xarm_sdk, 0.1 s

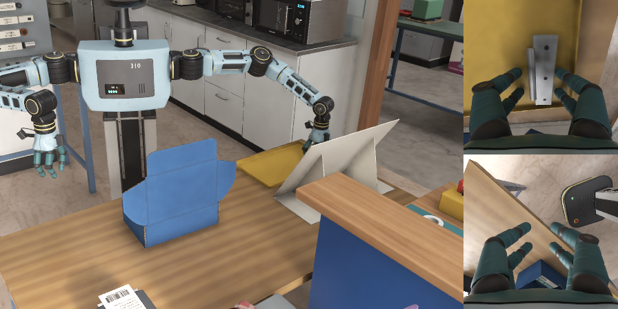R 420 -237 160, 0 1 -100, -94 34 0, 28, tips 19 -22 131, 19 22 131, -19 22 131, -19 -22 131. L 190 730 18, 0 1 -100, -31 95 1, 49, tips 19 29 131, 19 -36 131, -19 -36 131, -19 31 131. Base. Camera 1788 32 890, -87 19 -45, 19 98 3
right.set_servo_cartesian([419.5, -237.2, 159.6, 179.7, 0.2, -109.9])
right.set_gripper_position(213)
right.move_thumb(18.6, -22.0, 131.1)
right.move_index(18.6, 22.2, 131.3)
right.move_middle(-18.6, 21.9, 131.1)
right.move_ring(-18.6, -22.0, 131.0)
left.set_servo_cartesian([189.8, 729.5, 18.2, 179.6, 0.0, -162.2])
left.set_gripper_position(371)
left.move_thumb(18.6, 29.0, 131.1)
left.move_index(18.6, -36.0, 130.7)
left.move_middle(-18.6, -36.0, 130.7)
left.move_ring(-18.6, 31.4, 131.0)
base.move(0.0, 0.0, 0.0)

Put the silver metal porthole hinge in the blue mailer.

right.set_servo_cartesian([419.6, -236.3, 159.9, 179.7, 0.1, -109.9])
right.set_gripper_position(216)
right.move_thumb(18.6, -22.2, 131.2)
right.move_index(18.6, 22.5, 131.2)
right.move_middle(-18.6, 22.2, 131.5)
right.move_ring(-18.6, -21.5, 131.3)
left.set_servo_cartesian([190.0, 728.1, 13.1, 180.1, 0.0, -162.3])
left.set_gripper_position(249)
left.move_thumb(18.5, 24.0, 130.1)
left.move_index(18.6, -28.0, 130.7)
left.move_middle(-18.6, -28.0, 130.7)
left.move_ring(-18.6, 24.4, 130.0)
base.move(-0.1, 0.1, 0.0)
